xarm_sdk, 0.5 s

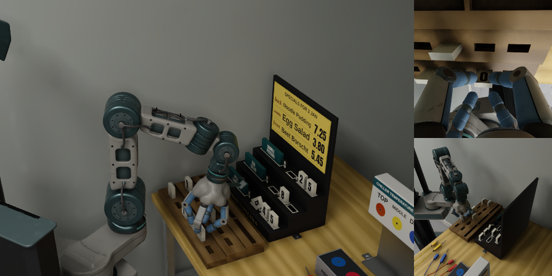R 337 -201 75, -15 21 -97, -98 -17 11, 36, tips 0 -27 157, 27 0 157, 0 28 157, -28 0 157. Base. Camera -805 -851 1101, 76 42 -49, 49 -87 0
arm.set_servo_cartesian([337.1, -200.9, 75.3, 173.4, 13.2, -81.8])
arm.set_gripper_position(191)
arm.move_thumb(0.0, -27.4, 157.2)
arm.move_index(26.8, 0.0, 157.2)
arm.move_middle(0.0, 27.6, 157.3)
arm.move_ring(-27.6, 0.0, 157.1)
base.move(0.0, 0.0, 0.0)

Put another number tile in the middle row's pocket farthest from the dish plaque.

arm.set_servo_cartesian([337.3, -201.1, 55.7, 173.4, 13.2, -81.8])
arm.set_gripper_position(124)
arm.move_thumb(0.0, -20.9, 156.8)
arm.move_index(19.8, 0.0, 156.3)
arm.move_middle(0.0, 20.0, 156.4)
arm.move_ring(-20.9, 0.0, 156.1)
